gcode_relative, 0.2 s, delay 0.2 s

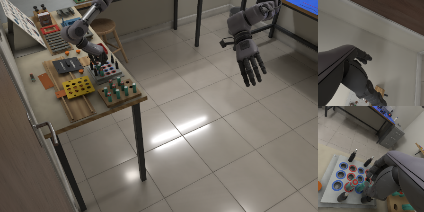R 261 -446 888, -2 -1 -100, -48 88 0, 21, tips 15 29 124, 22 65 125, 5 65 125, -11 40 65, -27 38 59. L 480 332 1126, 34 53 -78, -92 2 -39, 96, tips 15 12 123, 26 -105 124, 5 -106 125, -16 -106 122, -40 -102 103. Base. Camera 1366 306 1778, -68 -25 -69, -33 94 -2

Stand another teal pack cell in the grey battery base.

T1 G91 G1 X14.8 Y32.9 Z6.4 A0.0 B-0.4 C-1.8 S21.4
